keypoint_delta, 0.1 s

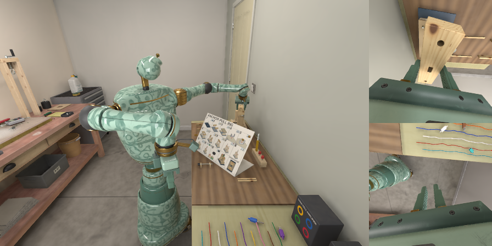R -67 411 439, 0 100 0, 28 0 -96, 17. L 464 519 1400, 9 91 40, -97 -1 24, 50. Base. Camera 765, -2 41 91, 100 5 0

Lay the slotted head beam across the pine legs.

R500500500 L509519539505496502487495517 B500500500
